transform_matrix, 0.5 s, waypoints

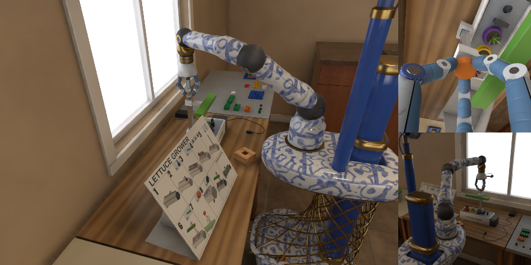R 582 -21 265, 0 -1 -100, -99 15 0, 23, tips 0 -19 146, 17 10 146, -17 10 147. Base. Camera 168 1067 757, 28 -81 -52, -95 -30 -4
matrix: -0.147 -0.989 -0.001 0.582 -0.989 0.147 -0.012 -0.021 0.012 -0.001 -1.000 0.265; gripper: 0.023; thumb: 0.000 -0.019 0.146; index: 0.017 0.010 0.146; middle: -0.017 0.010 0.147
base: 0.000 0.000 0.000

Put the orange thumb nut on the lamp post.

matrix: -0.143 -0.990 0.001 0.582 -0.990 0.143 -0.014 -0.021 0.014 -0.004 -1.000 0.261; gripper: 0.011; thumb: 0.000 -0.020 0.146; index: 0.018 0.010 0.146; middle: -0.018 0.011 0.147
